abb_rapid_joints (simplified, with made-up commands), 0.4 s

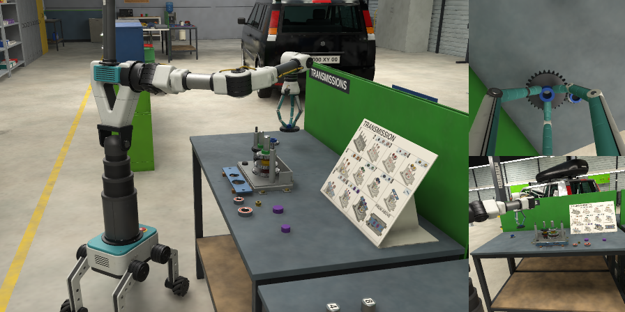R joints 65 91 -51 72 -93 98 91, 420 -681 115, 0 -1 -100, 35 94 -1, 22, tips 0 -17 197, 15 9 198, -15 10 198. Torso joints 283. Base. Camera -1550 -1427 665, 84 44 -32, 46 -89 0
MoveAbsJ [65.4,91.1,-50.8,72.1,-93.2,98.4,91.1], v10, fine, tool0;
g_MoveTo 22.4;
Set_thumb [0.0,-17.0,197.3];
Set_index [15.1,8.9,198.4];
Set_middle [-15.1,10.2,198.4];
Set_torso [283.0];
Set_base [0.0,0.0,0.0];

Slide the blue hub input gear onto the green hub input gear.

MoveAbsJ [67.0,109.4,-57.1,83.4,-82.2,96.7,87.4], v300, fine, tool0;
g_MoveTo 30.7;
Set_thumb [0.0,10.7,186.3];
Set_index [-23.5,-13.1,177.9];
Set_middle [22.9,-13.7,178.4];
Set_base [-0.1,0.0,0.0];
